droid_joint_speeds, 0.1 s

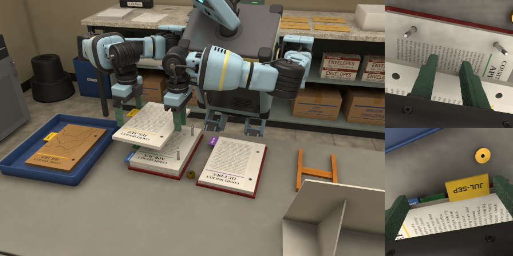R joints 134 47 -85 108 100 -102 -28, 489 -233 113, -1 -4 -100, -100 1 1, 109. L joints 133 2 -84 81 99 -100 -10, 488 -54 111, 0 3 -100, 100 0 0, 30. Torso joints 319. Base. Camera 1272 280 632, -79 -30 -53, -35 94 -1

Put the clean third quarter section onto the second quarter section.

[0.00, 0.00, 0.00, 0.00, 0.00, 0.00, 0.00, 0.01, 0.00, 0.00, 0.00, 0.00, 0.00, 0.00, 0.00, 0.73, 0.000, 0.000, 0.003, 0.00]
